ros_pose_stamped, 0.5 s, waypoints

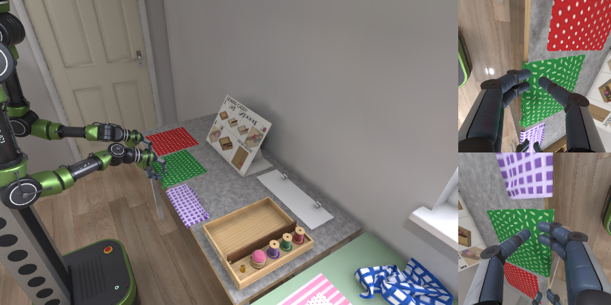R 494 -96 70, 47 0 -88, -88 0 -47, 11, tips 0 -15 145, 12 13 146, -12 13 146. L 488 114 64, 46 1 -89, 89 -1 46, 12, tips 0 15 145, 12 -14 147, -12 -14 146. Base. Camera 279 -1093 837, 42 72 -56, 86 -50 0
right_pose: {position: {x: 0.4937, y: -0.0962, z: 0.0701}, orientation: {x: -0.684, y: 0.687, z: -0.173, w: 0.173}}
right_gripper: {position: 0.0111}
right_thumb: {thumb_x: 0.0000, thumb_y: -0.0149, thumb_z: 0.1454}
right_index: {index_x: 0.0115, index_y: 0.0133, index_z: 0.1464}
right_middle: {middle_x: -0.0115, middle_y: 0.0133, middle_z: 0.1464}
left_pose: {position: {x: 0.4877, y: 0.1137, z: 0.0642}, orientation: {x: 0.689, y: 0.685, z: 0.169, w: 0.163}}
left_gripper: {position: 0.0120}
left_thumb: {thumb_x: 0.0000, thumb_y: 0.0148, thumb_z: 0.1450}
left_index: {index_x: 0.0115, index_y: -0.0144, index_z: 0.1467}
left_middle: {middle_x: -0.0115, middle_y: -0.0142, middle_z: 0.1462}
base: {forward: 0.0000, left: 0.0000, turn_left: 0.000}

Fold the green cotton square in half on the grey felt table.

right_pose: {position: {x: 0.6853, y: -0.0811, z: 0.0463}, orientation: {x: -0.684, y: 0.686, z: -0.175, w: 0.176}}
right_gripper: {position: 0.0116}
right_thumb: {thumb_x: 0.0000, thumb_y: -0.0152, thumb_z: 0.1455}
right_index: {index_x: 0.0115, index_y: 0.0138, index_z: 0.1461}
right_middle: {middle_x: -0.0115, middle_y: 0.0138, middle_z: 0.1461}
left_pose: {position: {x: 0.6708, y: 0.1109, z: 0.0462}, orientation: {x: 0.687, y: 0.683, z: 0.178, w: 0.174}}
left_gripper: {position: 0.0122}
left_thumb: {thumb_x: 0.0000, thumb_y: 0.0151, thumb_z: 0.1451}
left_index: {index_x: 0.0115, index_y: -0.0143, index_z: 0.1461}
left_middle: {middle_x: -0.0115, middle_y: -0.0143, middle_z: 0.1461}
base: {forward: 0.0000, left: 0.0001, turn_left: 0.000}
